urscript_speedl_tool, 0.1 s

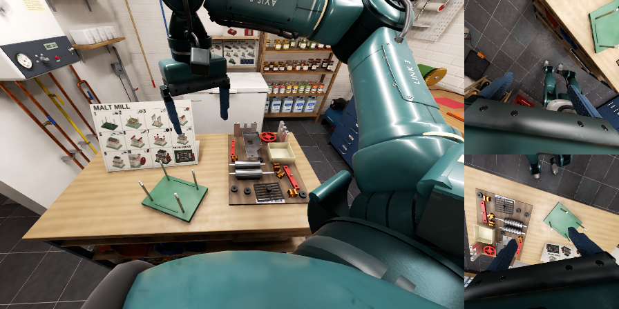R -68 181 309, 0 100 0, -85 0 -52, 102. L -372 187 2, 0 100 0, 85 0 53, 110. Base. Head -32 43. Camera 555, 0 68 73, 100 0 0

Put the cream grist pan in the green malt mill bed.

speedl(in_tool([-0.047, -0.171, 0.115, 0.00, 0.00, 0.20]), a=5) # right
rq_move(100) # right
speedl(in_tool([0.000, 0.000, 0.000, 0.00, 0.00, 0.00]), a=5) # left
rq_move(0) # left
set_base([0.000, 0.000, 0.00])
set_head([0.00, 0.00])
